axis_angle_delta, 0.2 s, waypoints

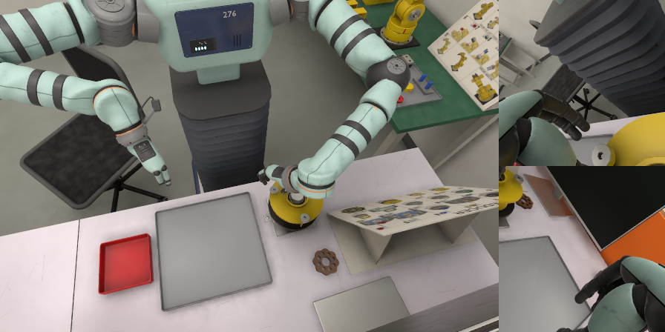R 380 -199 245, 0 0 -100, 94 35 0, 20, tips 13 17 104, 13 62 106, 6 37 62. L 426 80 159, 0 1 -100, 78 63 1, 42, tips 13 -12 105, 18 -67 106, 4 -66 105. Base. Camera 732 -68 832, -49 12 -86, 23 97 1

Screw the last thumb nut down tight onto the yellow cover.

right position: 0.0 0.0 0.0; gripper: 2.0; thumb: 0.0 0.0 0.0; index: 0.0 0.0 0.0; middle: 0.0 0.0 0.0
left position: 0.0 0.0 0.1; rotation: -0.03 0.00 1.00 26.0; gripper: 3.6; thumb: 0.0 -0.3 0.0; index: 0.0 0.4 0.0; middle: 0.0 0.3 0.0
base: 0.0 0.0 0.0
